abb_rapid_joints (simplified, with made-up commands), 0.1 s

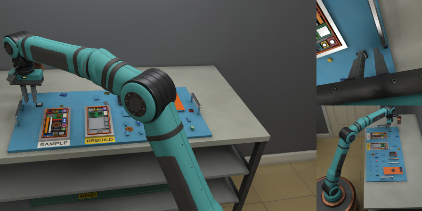R joints -48 27 70 0 83 51, 642 634 54, 0 0 -100, 6 100 0, 20. Camera -384 334 710, 82 -17 -55, -15 -99 8
MoveAbsJ [-47.6,26.6,70.1,-0.2,83.2,51.1], v10, fine, tool0;
g_MoveTo 20.3;

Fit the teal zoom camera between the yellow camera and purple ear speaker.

MoveAbsJ [-48.8,30.0,65.7,0.0,84.0,53.4], v300, fine, tool0;
